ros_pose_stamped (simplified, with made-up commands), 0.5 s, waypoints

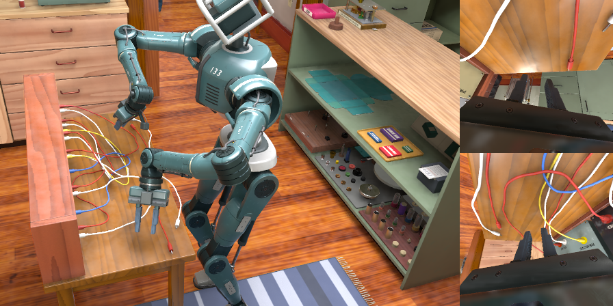R 403 -172 974, 33 -46 -82, 81 59 0, 20. L 424 360 944, 25 51 -82, -90 44 0, 36. Base. Camera 618 1392 1979, -32 -75 -58, -94 35 7
right_pose: {position: {x: 0.4034, y: -0.1715, z: 0.9738}, orientation: {x: 0.434, y: 0.851, z: -0.135, w: 0.264}}
right_gripper: {position: 0.0203}
left_pose: {position: {x: 0.4245, y: 0.3596, z: 0.9441}, orientation: {x: -0.505, y: 0.810, z: 0.159, w: 0.253}}
left_gripper: {position: 0.0359}
base: {forward: 0.0000, left: 0.0000, turn_left: 0.000}

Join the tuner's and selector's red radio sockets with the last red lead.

right_pose: {position: {x: 0.3324, y: -0.2821, z: 0.9392}, orientation: {x: 0.576, y: 0.761, z: -0.185, w: 0.236}}
left_pose: {position: {x: 0.3602, y: 0.3783, z: 0.9374}, orientation: {x: -0.664, y: 0.685, z: 0.210, w: 0.215}}
base: {forward: 0.0002, left: 0.0000, turn_left: 0.000}
